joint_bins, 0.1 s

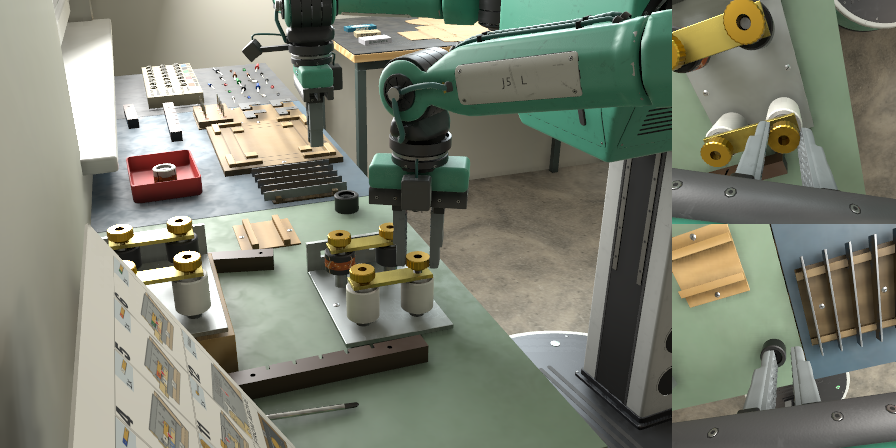R joints 91 40 -86 117 93 -93 88, 496 -134 122, 0 1 -100, -19 -98 -1, 15. L joints 110 52 -115 118 97 -77 -60, 504 244 87, 0 0 -100, -84 54 0, 28. Torso joints 487. Base. Camera 879 964 504, -32 -85 -42, -93 37 -3

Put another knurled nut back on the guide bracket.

128 128 128 128 128 128 128 34 127 129 130 128 127 128 83 0 128 128 128 128
